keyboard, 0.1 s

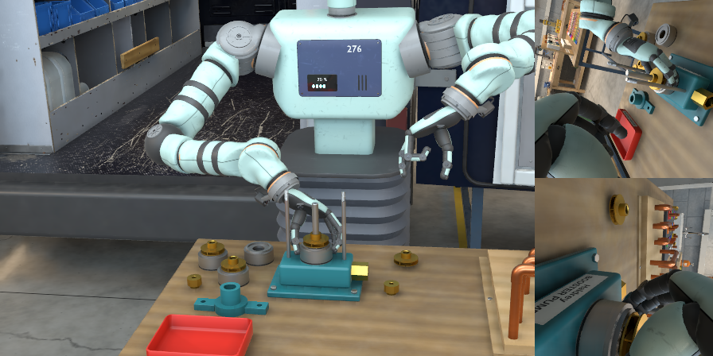R 65 598 1342, 1 77 -64, 100 0 2, 54, tips 13 6 105, 17 73 106, 3 72 105. L 248 435 1275, -12 91 -40, 96 0 -28, 36, tips 12 -6 104, 13 -73 105, 5 -36 62. Base. Camera 673, -1 32 95, 100 4 0

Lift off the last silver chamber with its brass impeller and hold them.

R> r11 x16 L> x1
